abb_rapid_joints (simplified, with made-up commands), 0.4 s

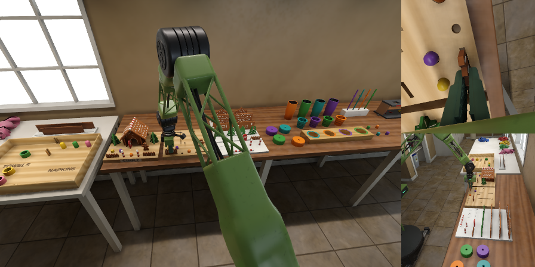R joints -19 47 101 0 32 109, 836 270 26, 0 0 -100, -100 0 0, 6. Torso joints 615. Base. Camera 27 185 757, 80 -9 -60, -11 -99 0
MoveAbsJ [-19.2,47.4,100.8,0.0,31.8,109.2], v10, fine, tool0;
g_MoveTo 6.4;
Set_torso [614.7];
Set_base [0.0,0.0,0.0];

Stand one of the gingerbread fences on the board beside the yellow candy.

MoveAbsJ [-19.3,47.8,101.0,0.0,31.2,109.2], v20, fine, tool0;
g_MoveTo 0.0;
Set_base [0.0,-0.1,0.0];
